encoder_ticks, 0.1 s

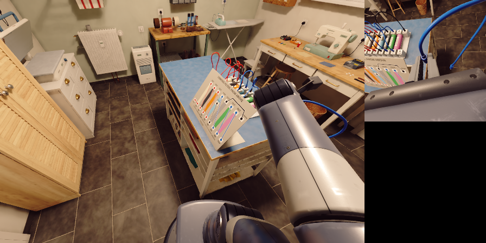R joints 11 -16 111 -41 50 -123, 364 -174 363, 48 -61 -63, -78 -62 1, 13. Torso joints 517. Base. Camera 19 155 692, 68 1 -74, 2 -100 0
2173,1862,3314,1579,2622,650,13,517,0,0,2048

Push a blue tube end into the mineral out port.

2173,1862,3314,1579,2622,651,0,517,0,-5,2056
